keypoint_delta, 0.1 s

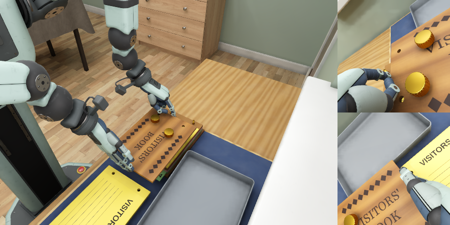R -87 436 388, 68 39 62, 6 82 -58, 25, tips 47 87 62, 22 121 81, 4 129 86, -15 122 82. L -33 506 542, -5 100 -7, -100 -5 7, 0, tips 27 -66 80, 24 -93 102, 4 -34 54, -8 -31 49. Base. Camera 595, 0 68 73, 100 -1 0

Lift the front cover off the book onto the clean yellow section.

R472501459500502496500479515t500500500i500501499m500489510r500488511 L464500446498499502498499500t501500501i510512503m500501500r500500501
